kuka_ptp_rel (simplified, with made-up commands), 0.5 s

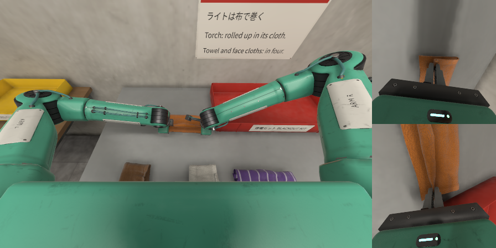R joints 94 26 -126 117 -131 64 20, 521 -102 31, 41 -2 -91, 91 -5 41, 4. L joints 77 35 -106 117 43 -74 1, 532 108 31, 42 -2 -91, 91 -4 42, 4. Torso joints 648. Base. Head 0 55. Camera 128 0 628, 57 0 -82, 0 -100 0

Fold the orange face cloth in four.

R: PTP_REL {A1 -0.37, A2 0.07, A3 -0.01, A4 0.73, A5 -0.94, A6 0.56, A7 0.85}
R: GRIP(4.5)
L: PTP_REL {A1 -0.36, A2 0.25, A3 -0.17, A4 0.93, A5 -0.82, A6 -0.39, A7 0.72}
L: GRIP(4.1)
